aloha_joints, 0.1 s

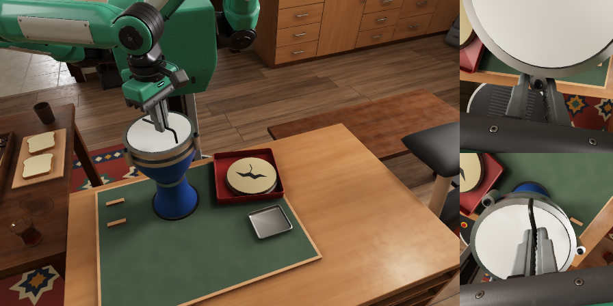R joints 124 22 -104 95 -58 87 23, 545 -29 341, 0 0 -100, 71 -71 0, 4. L joints 150 -1 -115 120 -60 54 -75, 387 -50 270, 34 3 -94, 7 -100 0, 17. Torso joints 564. Base. Camera 1113 7 753, -72 14 -68, 23 97 -4
[2.621, -0.021, -2.012, 2.099, -1.050, 0.945, -1.309, 0.16, 2.168, 0.383, -1.817, 1.650, -1.020, 1.521, 0.400, 0.03, 0.564, 0.000, 0.000, 0.000]

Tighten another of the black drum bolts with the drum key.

[2.621, -0.020, -2.012, 2.101, -1.050, 0.940, -1.303, 0.00, 2.124, 0.293, -1.783, 1.549, -1.041, 1.532, 0.238, 0.00, 0.564, 0.000, 0.000, 0.000]
